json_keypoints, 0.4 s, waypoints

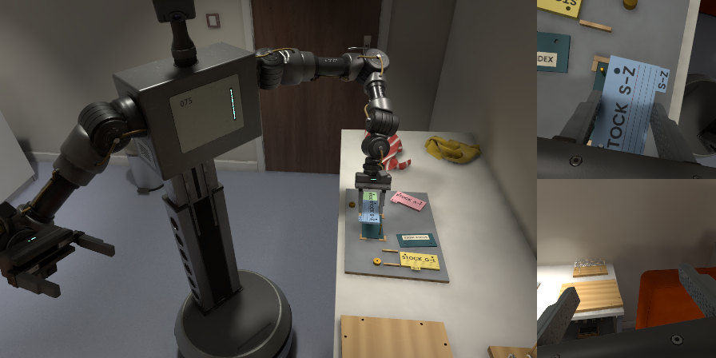R 434 -450 1304, 87 49 -7, 49 -83 27, 110. L 442 364 940, 28 -33 -90, -76 -64 0, 54. Base. Camera 974 -445 1778, -64 48 -60, 64 77 -7
{"right": {"points": [329.6, -508.5, 1312.5, 401.9, -395.7, 1286.5, 465.7, -503.4, 1321.5]}, "left": {"points": [408.3, 404.0, 1047.7, 413.5, 340.0, 939.8, 470.0, 387.6, 939.6]}, "base": [0.0, 0.0, 0.000]}

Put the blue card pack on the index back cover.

{"right": {"points": [329.0, -508.7, 1312.5, 401.3, -395.9, 1286.6, 465.0, -503.6, 1321.7]}, "left": {"points": [407.6, 404.5, 1044.7, 416.5, 343.5, 936.8, 465.7, 385.0, 936.6]}, "base": [0.2, 0.0, 0.000]}
